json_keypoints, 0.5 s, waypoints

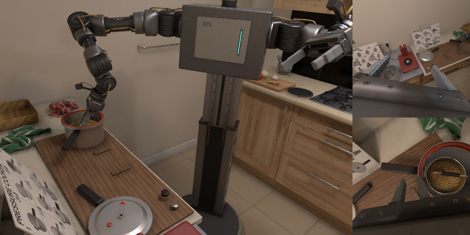R 402 -507 1027, 32 -39 -87, -77 -64 0, 28. L 519 280 1422, 59 -62 -51, -80 -52 -30, 110. Base. Camera 1240 213 1584, -84 -30 -45, -35 93 5
{"right": {"points": [363.8, -460.7, 1131.4, 420.6, -491.6, 1027.5, 383.5, -522.2, 1027.4]}, "left": {"points": [447.8, 354.3, 1483.7, 466.9, 246.3, 1402.5, 571.1, 313.4, 1441.7]}, "base": [0.0, 0.0, 0.000]}

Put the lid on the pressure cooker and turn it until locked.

{"right": {"points": [424.0, -432.9, 1125.3, 471.4, -426.7, 1011.9, 451.7, -477.0, 1013.8]}, "left": {"points": [448.3, 354.8, 1483.3, 467.3, 246.8, 1402.2, 571.5, 313.9, 1441.4]}, "base": [-0.1, 0.0, 0.000]}
